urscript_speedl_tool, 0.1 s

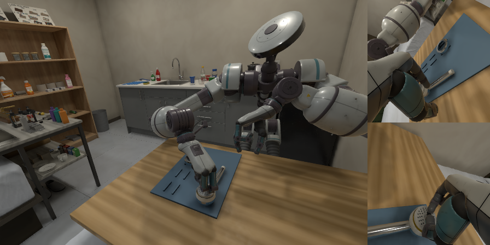R 40 421 454, 2 100 -5, 39 -5 -92, 0, tips 24 44 133, 27 71 136, 9 55 81. L 222 343 566, -16 88 -44, 96 3 -29, 25, tips 21 -27 153, 22 -89 155, 8 -54 93. Camera 485, -3 36 93, 100 7 0

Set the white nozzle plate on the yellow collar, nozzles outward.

speedl(in_tool([-0.003, -0.001, 0.020, 0.00, 0.00, 0.00]), a=5) # right
rq_move(255) # right
set_thumb([0.000, 0.000, 0.000]) # right
set_index([0.000, 0.000, 0.000]) # right
set_middle([0.000, 0.000, 0.000]) # right
speedl(in_tool([0.000, 0.000, 0.000, 0.00, 0.00, 0.00]), a=5) # left
rq_move(202) # left
set_thumb([0.000, 0.000, 0.000]) # left
set_index([0.000, 0.000, 0.000]) # left
set_middle([0.000, 0.000, 0.000]) # left
